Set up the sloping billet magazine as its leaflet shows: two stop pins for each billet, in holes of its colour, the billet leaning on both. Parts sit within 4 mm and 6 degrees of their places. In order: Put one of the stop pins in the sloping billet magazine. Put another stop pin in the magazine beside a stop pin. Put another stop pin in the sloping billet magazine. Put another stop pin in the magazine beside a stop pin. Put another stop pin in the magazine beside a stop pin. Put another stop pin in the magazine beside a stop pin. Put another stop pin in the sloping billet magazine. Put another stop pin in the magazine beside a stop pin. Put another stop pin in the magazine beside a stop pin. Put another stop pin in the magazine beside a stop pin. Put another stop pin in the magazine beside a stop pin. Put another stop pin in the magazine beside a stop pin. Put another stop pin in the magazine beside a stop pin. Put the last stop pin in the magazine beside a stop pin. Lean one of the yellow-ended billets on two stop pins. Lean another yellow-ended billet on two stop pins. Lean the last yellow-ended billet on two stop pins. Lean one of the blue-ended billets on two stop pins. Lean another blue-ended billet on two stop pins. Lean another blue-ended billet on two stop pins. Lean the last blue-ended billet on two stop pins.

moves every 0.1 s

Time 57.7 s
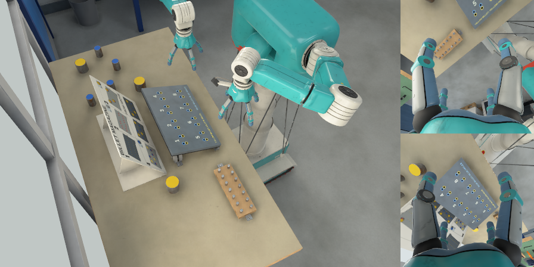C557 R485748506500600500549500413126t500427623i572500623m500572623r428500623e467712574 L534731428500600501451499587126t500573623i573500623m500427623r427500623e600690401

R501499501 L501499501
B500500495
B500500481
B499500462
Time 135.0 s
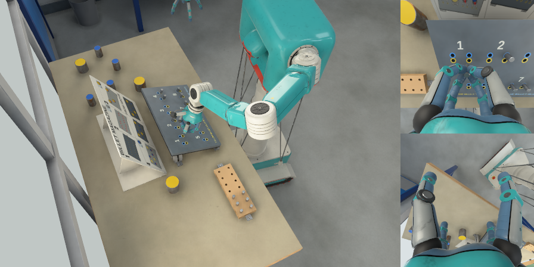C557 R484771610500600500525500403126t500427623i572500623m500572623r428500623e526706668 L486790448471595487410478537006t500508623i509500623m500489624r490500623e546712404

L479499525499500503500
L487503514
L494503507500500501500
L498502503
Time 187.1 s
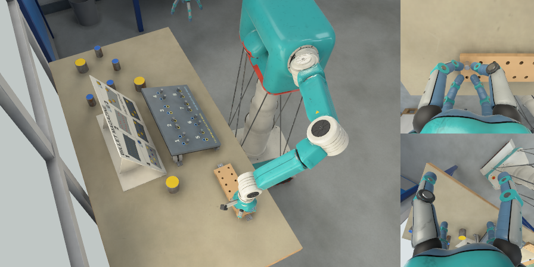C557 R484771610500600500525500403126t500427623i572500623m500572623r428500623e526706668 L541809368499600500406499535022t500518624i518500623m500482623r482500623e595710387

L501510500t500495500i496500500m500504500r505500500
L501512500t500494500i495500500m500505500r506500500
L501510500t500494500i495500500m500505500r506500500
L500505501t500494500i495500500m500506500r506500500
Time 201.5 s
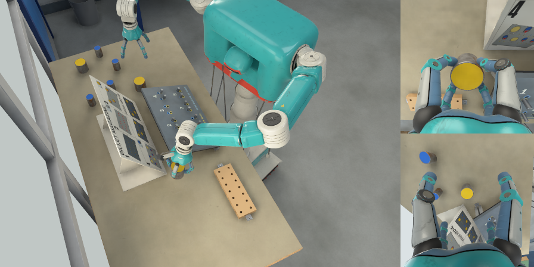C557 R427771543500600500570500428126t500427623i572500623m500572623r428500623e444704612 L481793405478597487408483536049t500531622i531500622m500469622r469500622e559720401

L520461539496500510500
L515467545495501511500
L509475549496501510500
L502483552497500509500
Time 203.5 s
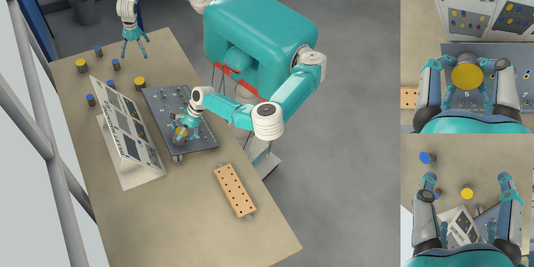C557 R427771543500600500570500428126t500427623i572500623m500572623r428500623e444704612 L482789439458588480413467538049t500531622i531500622m500469622r469500622e554715404

L505502503
L505502503t500479491i471501486m500529487r529501487
Lt500493498i489500497m500511497r511500497
Lt500501500i501500500m500499500r499500500
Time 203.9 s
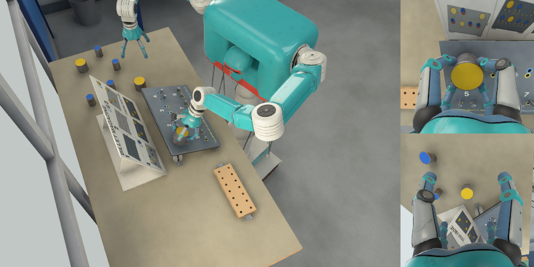C557 R427771543500600500570500428126t500427623i572500623m500572623r428500623e444704612 L483790440457588480414467538050t500532623i533500623m500469622r468500622e554716404

L503501501t500502500i501500500m500498500r498500500
Lt500502500i502500500m500497500r497500500
Lt500503500i503500500m500496500r496500500
Lt500507500i507500500m500492500r492500500
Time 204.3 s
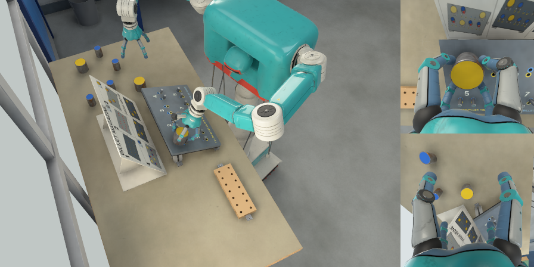C557 R427771543500600500570500428126t500427623i572500623m500572623r428500623e444704612 L483790440458588480414467538058t500536623i537500623m500465622r465500622e554716404

Lt500508500i508500500
Lt500505500i505500500
Lt500501500i502500500
Lm500499501r499500501
Lm500499501r499500501
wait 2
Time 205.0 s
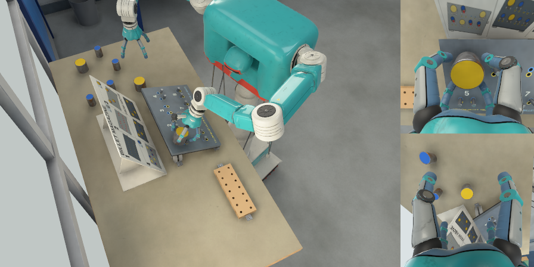C557 R427771543500600500570500428126t500427623i572500623m500572623r428500623e444704612 L483790440458588480414467538070t500542623i542500623m500458623r458500623e554716404

R490500503t500508500i492500500m500492500r508500500 L504489502
R478503506500500501500t500512500i488500500m500488500r512500500 L507480503
R467507508501501502500t500511500i489500500m500489500r511500500 L507481503
R458511510502501503500t500508499i490500499m500490499r510500499 L509486500e506486498
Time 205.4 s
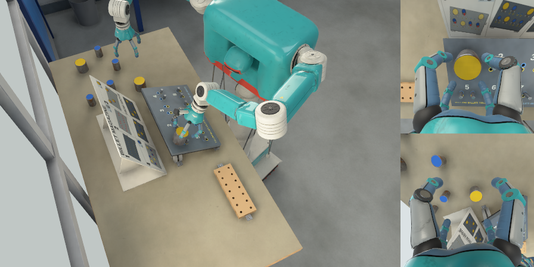C557 R416773546498600501569502428107t500440623i560500624m500560624r440500624e443705612 L486784441458588480414467538070t500542623i542500623m500458623r458500623e556712403

R453515511502501504500t500506500i490500500m500490500r510500500 L517488494500500499500e514488492
R453518512502502505500t500505500i489500500m500489500r511500500 L527489487501500497500e524490486
R454519512503502506500t500506500i488500500m500488500r512500500 L538492480502500495500e535488482
R454520511503502506500t500507500i496500500m500496500r504500500 L545494475503500494500
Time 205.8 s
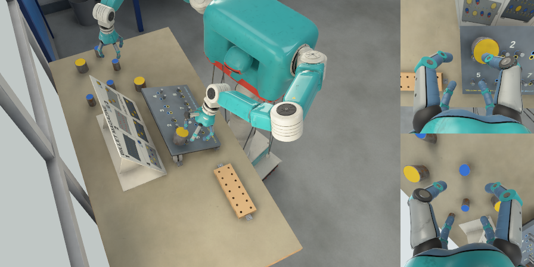C557 R394782551491599505567510427087t500447623i547500623m500547623r453500623e438711608 L499780434462591482412471538070t500542623i542500623m500458623r458500623e566707398

R454520511503502506500t500508500i496500500m500496500r504500500 L548494473503500493500
R454519511503502507500t500508500i497500500m500497500r503500500 L548494473504500492500
R453519511503502507500t500505500i486500498m500486498r514500498 L549494473504500491500e552488490
R452517511503502506500t500499500i498500500m500498500r502500500 L549493473504500490500e551486495
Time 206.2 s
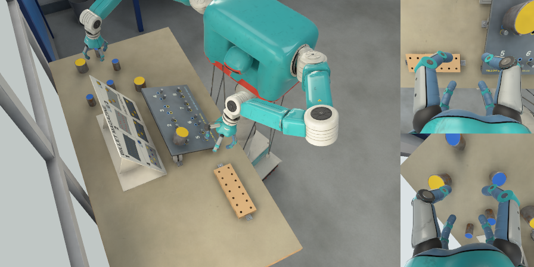C557 R373791555483598510564519425071t500455623i540500623m500540623r460500623e433720601 L521778423473595487409479536070t500542623i542500623m500458623r458500623e589702392

R451515511502501505500t500506499i494500499m500494499r506500499 L548491474504500491500
R452514511502501505500t500501500i505500501m500505501r495500501 L548491474504500491500
R459513509502501505500t500501500i504500500m500504500r496500500 L549491473504500490500
R469512507501501504500 L548491474504500490500
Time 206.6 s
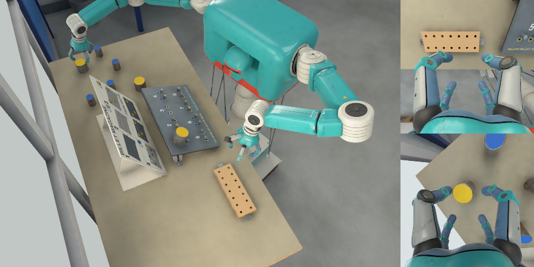C557 R354798560478597514561525425073t500457623i543500623m500543623r457500623e428729588 L543775411486599494407489535070t500542623i542500623m500458623r458500623e612699393

R480510504 L548491474504500491500
R490508502 L549492474503500492500
R496504501 L548492475503500493500
R499502501 L544493477503500494500
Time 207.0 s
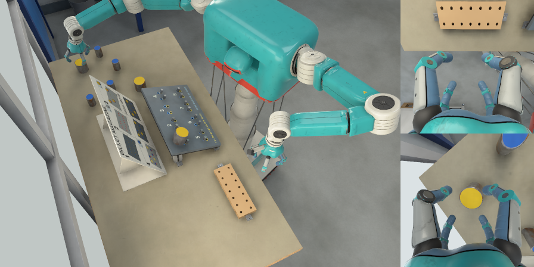C557 R350801561477596514561525425074t500456623i544500623m500544623r456500623e427734581 L564772400497600499406497535070t500542623i542500623m500458623r458500623e633699399

L533495482
R500499500 L522496487500500498500
L512497493
hold
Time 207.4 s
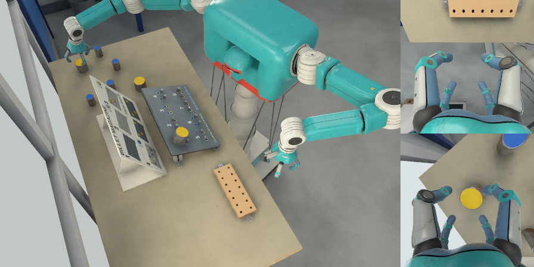C557 R349801561476596514561526425074t500456623i544500623m500544623r456500623e427734581 L572771395499600500406500535070t500542623i542500623m500458623r458500623e642699404

hold
hold
hold
R501507501
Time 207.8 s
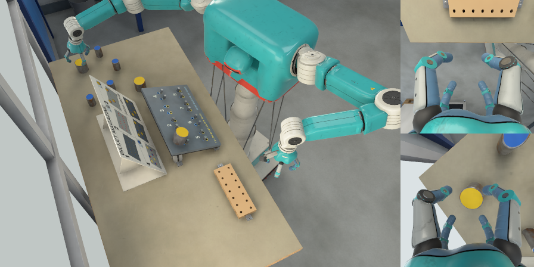C557 R349802561476596514561526425074t500456623i544500623m500544623r456500623e427734581 L572771395500600500406500535070t500542623i542500623m500458623r458500623e642699404

R501516501
R501519500
R500518500t500504500i496500500m500496500r504500500
R500517500t500512500i488500500m500488500r512500500
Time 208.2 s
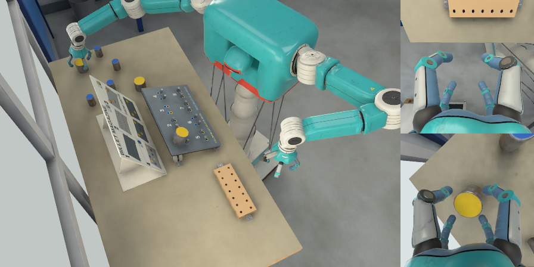C557 R350810561477596514561526425070t500459623i542500623m500542623r458500623e427738578 L572771395500600500406500535070t500542623i542500623m500458623r458500623e642699404

R501514501t500512500i488500500m500488500r512500500
R501508501t500510500i489500500m500489500r511500500
Rt500508498i488500497m500488497r512500497
Rt500521491i472500487m500470487r529500487
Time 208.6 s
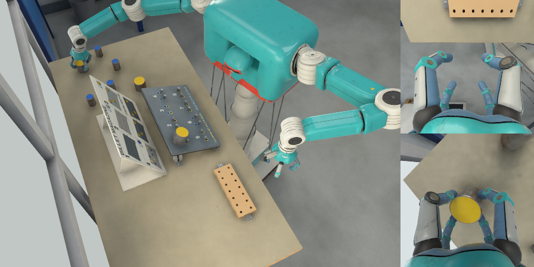C557 R350814561476596514561526425053t500467623i532500623m500533623r467500623e428741577 L572771395500600500406500535070t500542623i542500623m500458623r458500623e642699404

Rt500532482i459500474m500457474r542500474
Rt500530484i461500477m500459476r540500476
Rt500529485i462500478m500461478r539500478
R501497500i462500479r538500478
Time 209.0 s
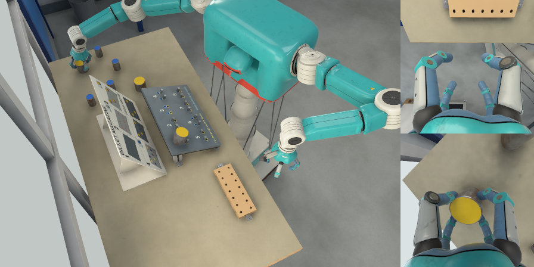C557 R350814561477596514561525425050t500469622i531500622m500532622r468500622e428741576 L572771395500600500406500535070t500542623i542500623m500458623r458500623e642699404

R501493500
R502488500
R507482497500501501500e500484515
R514476493500503502500
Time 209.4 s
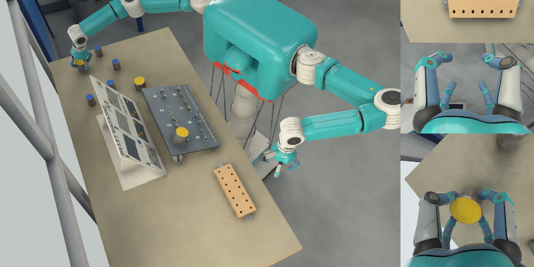C557 R352810560477596514560526424050t500469622i531500622m500533622r469500622e428738580 L572771395500600500406500535070t500542623i542500623m500458623r458500623e642699404

R528473486499505502500
R539474481498508502500
R545477478497510502500
R546479477497511502500
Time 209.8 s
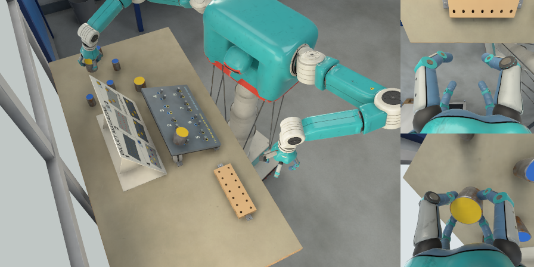C557 R368802552475596514549525416050t500469622i531500622m500533622r469500622e430729592 L572771396500600500406500535070t500542623i542500623m500458623r458500623e642699404

R546480476496512502500
R546480476496514503500
R547480476496514503500
R547480475496514503500
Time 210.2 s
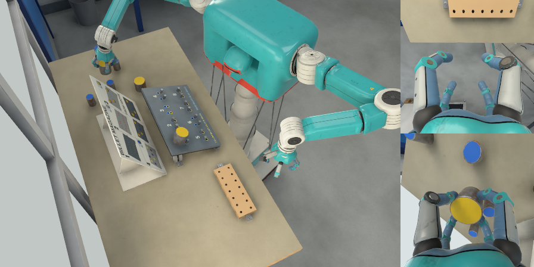C557 R389796541474596514530521407050t500469622i531500622m500533622r469500622e431724597 L572771395500600500406500535070t500542623i542500623m500458623r458500623e642699404

R545481475496515503500
R546481474495516503500
R546481474495515503500e495500490
R545481474495515503500e494501485
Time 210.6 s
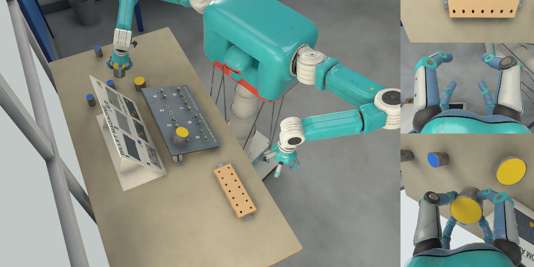C557 R409790530473595513507516401050t500469622i531500622m500533622r469500622e430723595 L572771395500600500406500535070t500542623i542500623m500458623r458500623e642699404

R545481473496515503500e492503479
R546482473496515503500e491505475
R546483473496514503500 Le499498500
R545483473496514503500
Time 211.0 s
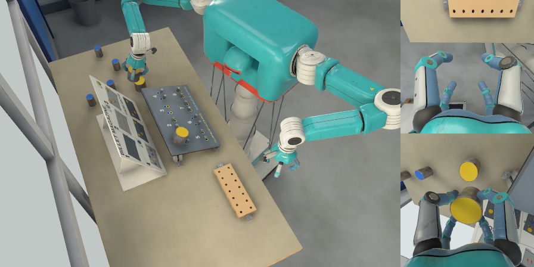C557 R428784519471595514485509402050t500469622i531500622m500532622r469500622e427726584 L572771395500600500406500535070t500542623i542500623m500458623r458500623e642699404

R545484472496514503500e493507457
R545486472496512502500e495496453
R544487471496511502500e498482448
R541489472497510502500e501476447
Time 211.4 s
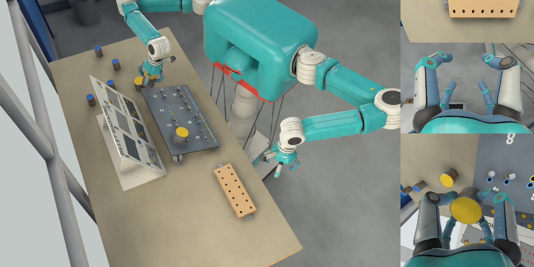C557 R447780506470595514467503406050t500469622i531500622m500532622r469500622e425724563 L572771395500600500406500535070t500542623i542500623m500458623r458500623e642699404

R533493476498507502500e504479456
R522497482498505501500e506487467
R512500489e505493480
R506500494500501500500e502495490
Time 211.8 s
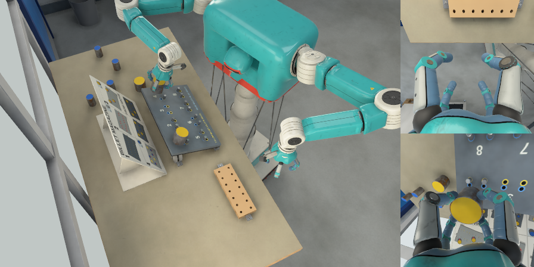C557 R456780499470594514461501408050t500469622i531500622m500532622r469500622e427718548 L572771395500600500406500535070t500542623i542500623m500458623r458500623e642699404

R503498498e502497494
R502497499e500498499
Re501499498
hold
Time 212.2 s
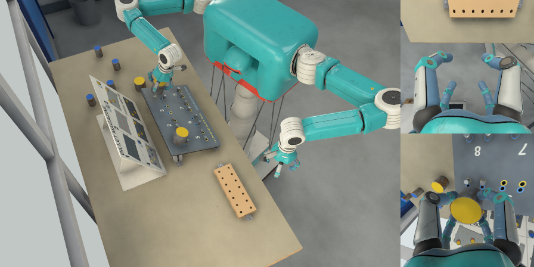C557 R456781498470594514461501408050t500469622i531500622m500532622r469500622e428718547 L572771395500600500406500535070t500542623i542500623m500458623r458500623e642698404

hold
hold
hold
hold
